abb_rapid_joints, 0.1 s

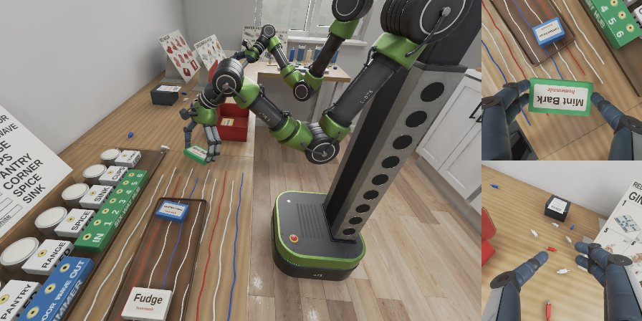R joints 38 11 123 59 -115 42, 554 -384 195, 85 3 -53, 26 -90 36, 40, tips 0 -29 146, 12 28 147, -12 28 146. L joints 6 15 116 12 -93 135, 588 291 120, 14 31 -94, 80 -59 -8, 89, tips 0 52 145, 12 -54 146, -12 -54 146. Torso joints 550. Base. Camera 436 817 506, 3 -79 -62, -100 -7 4
T_ROB_R: MoveAbsJ [37.8,10.7,123.1,58.6,-115.4,42.1], vmax, fine, tool0;
T_ROB_R: g_MoveTo 40.0;
T_ROB_R: Set_thumb [0.0,-29.3,145.8];
T_ROB_R: Set_index [11.5,27.9,146.8];
T_ROB_R: Set_middle [-11.5,27.7,146.4];
T_ROB_L: MoveAbsJ [5.9,15.4,115.5,11.9,-92.6,134.5], vmax, fine, tool0;
T_ROB_L: g_MoveTo 89.3;
T_ROB_L: Set_thumb [0.0,52.0,144.9];
T_ROB_L: Set_index [11.5,-54.5,146.4];
T_ROB_L: Set_middle [-11.5,-54.3,146.2];
Set_torso [549.6];
Set_base [0.0,0.0,0.0];

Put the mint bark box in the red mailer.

T_ROB_R: g_MoveTo 40.4;
T_ROB_R: Set_thumb [0.0,-29.3,145.9];
T_ROB_R: Set_index [11.5,27.8,146.9];
T_ROB_R: Set_middle [-11.5,27.6,146.1];
T_ROB_L: MoveAbsJ [-3.8,8.4,127.8,12.9,-94.2,132.6], vmax, fine, tool0;
T_ROB_L: g_MoveTo 74.4;
T_ROB_L: Set_thumb [0.0,33.2,144.2];
T_ROB_L: Set_index [11.5,-38.3,146.7];
T_ROB_L: Set_middle [-11.5,-38.1,146.4];
Set_base [0.2,0.1,0.0];
